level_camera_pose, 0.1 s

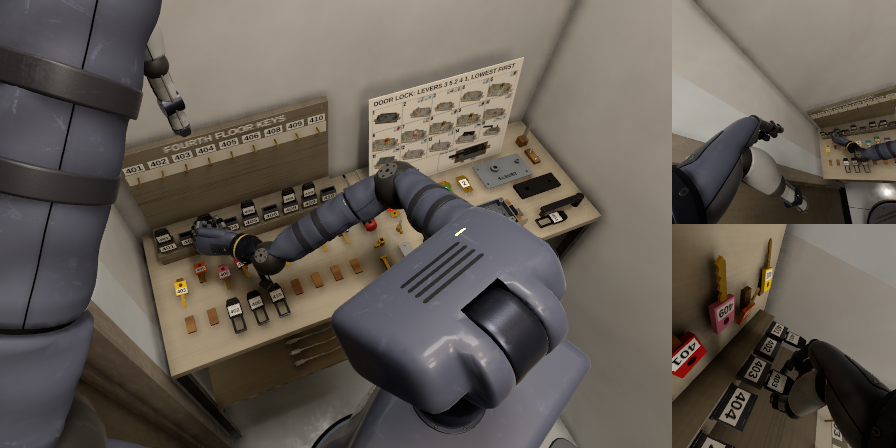R -299 955 624, -37 26 89, -93 0 -38, 18, tips 15 24 124, 15 69 126, 6 44 63, -10 42 56, -22 41 51. L -175 300 339, 0 100 0, 73 0 -69, 96, tips 15 12 123, 21 -106 124, 4 -106 125, -13 -107 122, -28 -104 102. Base. Camera 1061, 1 84 55, 100 -1 0
R425739406463526589407500462018t500500500i500500500m500500500r500500500l500500500 L456575335500600500573500431096t500500500i500500500m500500500r500500500l500500500 B500500500

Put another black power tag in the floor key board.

R425739406463526589407500462021t500497500i500503500r500499500l501499501
